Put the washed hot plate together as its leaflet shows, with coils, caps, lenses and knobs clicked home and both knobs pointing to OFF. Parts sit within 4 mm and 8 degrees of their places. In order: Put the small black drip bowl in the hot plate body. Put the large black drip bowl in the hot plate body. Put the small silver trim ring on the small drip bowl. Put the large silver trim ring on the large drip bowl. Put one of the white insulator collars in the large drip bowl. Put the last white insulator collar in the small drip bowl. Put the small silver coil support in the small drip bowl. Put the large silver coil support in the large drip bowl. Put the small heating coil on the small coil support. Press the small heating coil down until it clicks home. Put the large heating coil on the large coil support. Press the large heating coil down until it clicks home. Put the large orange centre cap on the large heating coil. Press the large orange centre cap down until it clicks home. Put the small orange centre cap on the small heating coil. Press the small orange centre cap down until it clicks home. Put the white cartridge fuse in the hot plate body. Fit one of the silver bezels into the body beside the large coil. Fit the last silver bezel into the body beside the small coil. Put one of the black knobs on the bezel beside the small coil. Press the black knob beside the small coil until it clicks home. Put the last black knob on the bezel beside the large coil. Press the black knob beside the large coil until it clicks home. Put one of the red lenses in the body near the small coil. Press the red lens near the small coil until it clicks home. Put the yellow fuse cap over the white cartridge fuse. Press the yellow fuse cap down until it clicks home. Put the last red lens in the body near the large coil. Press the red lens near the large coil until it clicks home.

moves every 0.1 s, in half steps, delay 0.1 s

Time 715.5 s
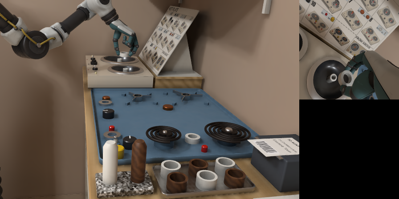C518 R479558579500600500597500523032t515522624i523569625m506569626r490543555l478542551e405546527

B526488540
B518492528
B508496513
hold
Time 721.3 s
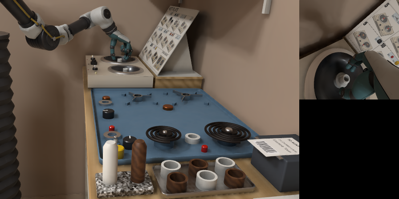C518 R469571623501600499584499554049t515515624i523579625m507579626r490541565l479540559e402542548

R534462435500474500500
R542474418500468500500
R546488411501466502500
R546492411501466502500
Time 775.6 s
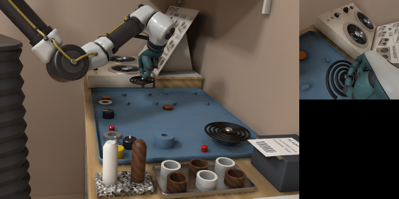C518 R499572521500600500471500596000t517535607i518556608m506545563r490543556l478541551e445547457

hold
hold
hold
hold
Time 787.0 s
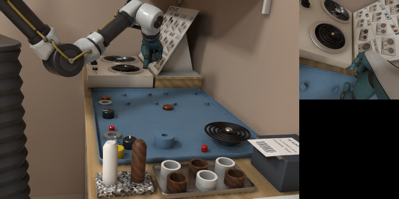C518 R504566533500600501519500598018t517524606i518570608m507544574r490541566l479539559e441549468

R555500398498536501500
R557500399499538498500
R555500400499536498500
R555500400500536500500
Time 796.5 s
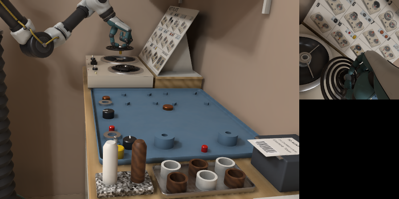C518 R473557592501600500597500525007t516530608i518559609m507545563r490543556l478542551e399550540

hold
hold
hold
hold
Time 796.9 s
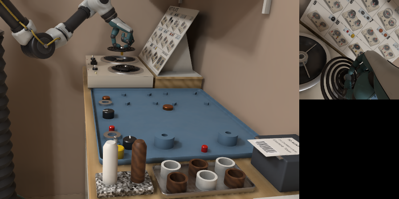C518 R474557592500600500597500525007t516530608i518559609m507545563r490543556l478542551e398550541

hold
hold
R497496511
R493496527
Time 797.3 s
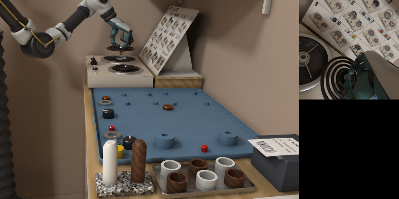C518 R474557592500600500597500525007t516530608i518559609m507545563r490543556l478542551e398550541

R491498544
R490500555500502500500
R490502567500504500500
R488502578
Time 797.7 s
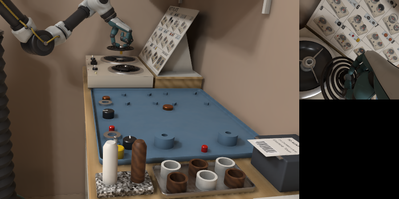C518 R472558601500600500597500524007t516530608i518559609m507545563r490543556l478542551e395546550

R489504582502504499500
R490508577501504498500
R489516565
R491520550500502500500
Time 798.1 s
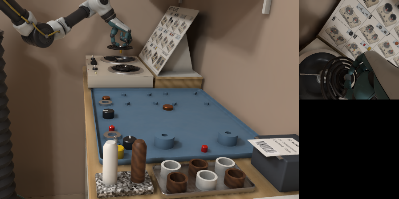C518 R471560617500600500598500522007t516530608i518559609m507545563r490543556l478542551e392540560

R493522529
R495520514502502499500
R497514503
hold
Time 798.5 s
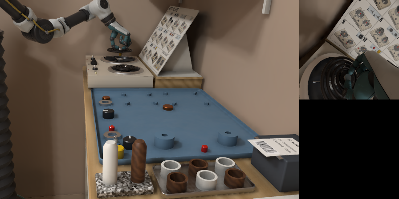C518 R470566622500600500598500521007t516530608i518559609m507545563r490543556l478542551e391539562

hold
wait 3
R498492499
hold
hold
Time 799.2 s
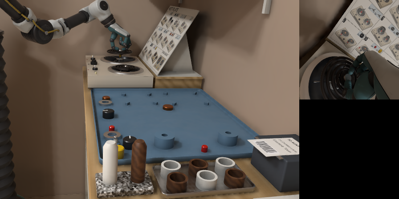C518 R470566622500600501598500521007t516530608i518559609m507545563r490543556l478542551e391539562

hold
R496500501501504502500
R496506501501506502500
R496510501501506502500
R496508501
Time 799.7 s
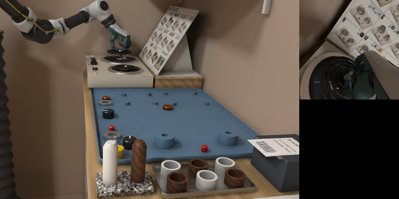C518 R470567623499600501598500518007t516530608i518559609m507545563r490543556l478542551e391539562

R496508499
R496508499t501512490i504484490
R496512499
R498514499
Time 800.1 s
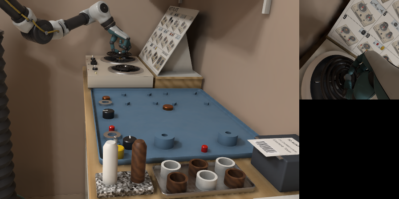C518 R470570623499600501598501517007t516530608i518559609m507545563r490543556l478542551e391539562

R498514499
R498512501
hold
hold
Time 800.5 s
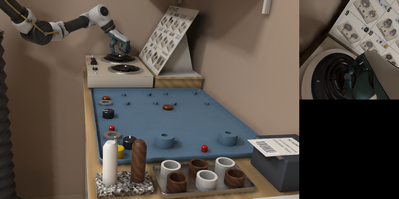C518 R470573623499600501599501517006t517531608i518559610m507545563r490543556l478542551e391540561

hold
R498496501500492500500
R498494501500488500500
R498494501500490500500
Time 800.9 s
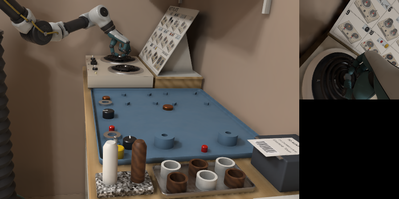C518 R470573623499600501598501520006t517530608i518559610m507545563r490543556l478542551e391540561

hold
hold
R498496501t499510494i503487492
Rt500503498i501495498
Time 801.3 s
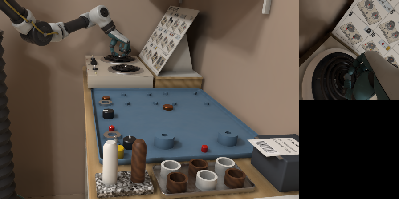C518 R470573623499600501597501523006t517530608i518559610m507545563r490543556l478542551e391541561

Rt500499500i500501500
Rt501496500i499503500
Rt501494499i499506499
Rt500495499i499507499m500499505r500500503l500499501
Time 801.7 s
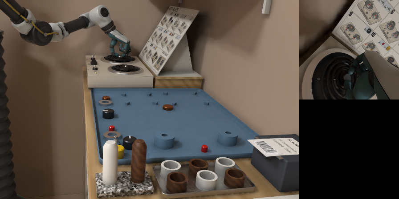C518 R470573623499600501597501523010t517528608i518561610m507545563r490543556l478542551e391540561

Rt500501499m500499506r500499504l501498505
Rt500503499i500502499m499500506r500498507l500499504
Ri500500499m499500506r500499504l500499503
Rm500500505r500501503l500500502
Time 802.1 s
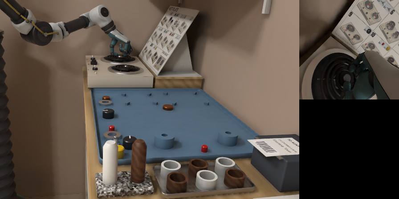C518 R470573623499600501597501523013t517527607i517566608m506544569r490541562l478540555e391540561

R496496499t500501500r500500502
R496494499m500500502r500500502l501500502
R496492499499500498500t500504500i500495500r500499503l501499503
R494488500t500505500r500499502
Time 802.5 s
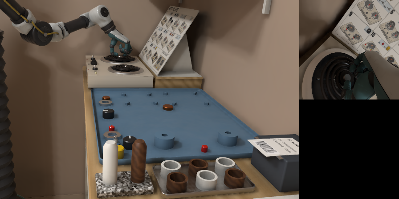C518 R470573623499600501597500523011t517529607i517565608m506544574r490541565l478539558e391540561

R494486500498500499500i501495500
R496486499i501495500
R498488499i501495500
Rt500502500i500495500
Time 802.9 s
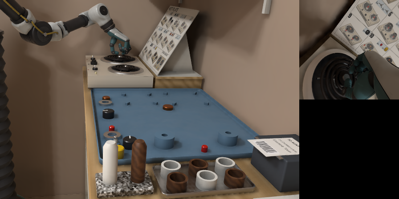C518 R469571623500600500597500523003t517533607i518559608m506544574r490540566l479539559e391540561

R498496499t500503500i500495500
R498500501t500503500i500495500
R496504501t500503500i501495500
R496504499t500503499
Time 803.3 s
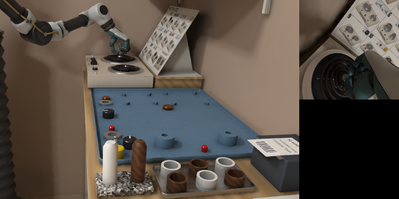C518 R469571623500600500597500523000t517536607i519554608m506544574r490540566l479539559e391540561

R496504499t500503499
R498504499t500504500
R498506499t500504500
Rt500504500
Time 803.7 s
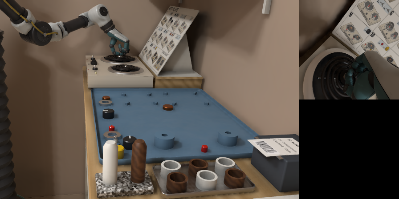C518 R469573623500600500597500523000t517539607i520551608m506544574r490540566l479539559e390541561

Rt500501499i500498499
Rt501507495i501492495m500500498r500500498l500501498
Rt503520485i504481485m500500497r500500497l501500498
Rt506529474i506474474m500500497r500500497l501500497
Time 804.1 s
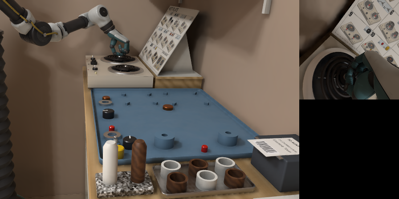C518 R469573622500600500597500523000t517541606i521550607m506544572r490540564l479539558e390541561

R496506501t507530473i506474473m500500497r500500497l501501497
R498518499m500500497r500500497l501501497
R498530499500500500500m500500497r500500497
R498542499t508529474i507474474m500500497r500500497l500500498
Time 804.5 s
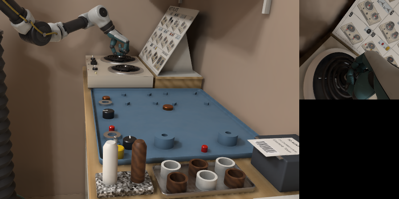C518 R469573623501600501597498523000t516542605i520550607m506544568r490540561l479540555e390541561

R498550499t508529473i507473473m500500497l500500498
R498554499m500500497r500501497l500500498
R499556498m500500497l500501498
Rt508529474m500500497r500501498
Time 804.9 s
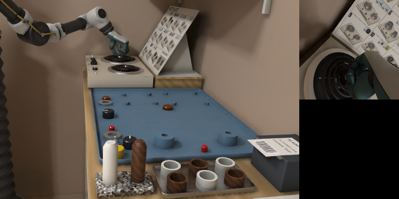C518 R469574623503600503597496523000t516542604i520551606m506544565r490541558l479540552e390541560

R506504507500500500500m500501498r500501498
Rl500501499
Rr500501499
R498506499r499502499
